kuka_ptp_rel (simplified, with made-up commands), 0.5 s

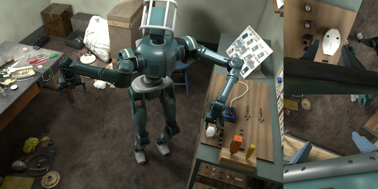R joints 113 13 70 107 65 97 54, 164 -571 345, 0 0 -100, 0 100 0, 110. L joints 89 39 -110 92 -92 69 14, 489 195 66, 1 0 -100, -64 -77 -1, 60. Torso joints 434. Base. Camera 1193 -546 1253, -68 25 -69, 35 94 0

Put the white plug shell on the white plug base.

L: PTP_REL {A1 -1.55, A2 -0.38, A3 -0.47, A4 -0.65, A5 -1.11, A6 -1.41, A7 0.19}
